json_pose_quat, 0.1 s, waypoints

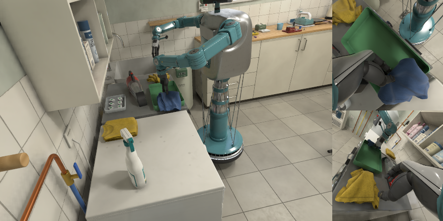R 463 -270 1043, 7 16 -98, 41 89 17, 44, tips 15 18 124, 21 76 125, 4 76 125. L 469 204 928, 0 64 -77, 0 77 64, 1, tips 15 -32 125, 22 -48 125, 2 -47 125. Base. Camera 618 1403 1555, -9 -84 -53, -98 17 -10
{"right": {"position": [0.463, -0.270, 1.043], "rotation": [0.018, 0.214, 0.973, 0.085], "gripper": 0.044, "thumb": [0.015, 0.018, 0.124], "index": [0.021, 0.076, 0.125], "middle": [0.004, 0.076, 0.125]}, "left": {"position": [0.469, 0.204, 0.928], "rotation": [0.002, 0.000, 0.941, 0.339], "gripper": 0.001, "thumb": [0.015, -0.032, 0.125], "index": [0.022, -0.048, 0.125], "middle": [0.002, -0.047, 0.125]}, "base": [0.000, 0.000, 0.000]}

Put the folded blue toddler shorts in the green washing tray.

{"right": {"thumb": [0.015, 0.017, 0.124], "middle": [0.004, 0.077, 0.125]}, "left": {"position": [0.468, 0.187, 0.923], "rotation": [0.003, 0.000, 0.930, 0.367], "gripper": 0.000, "thumb": [0.019, -0.067, 0.109], "index": [0.019, -0.027, 0.114], "middle": [0.005, -0.037, 0.119]}}
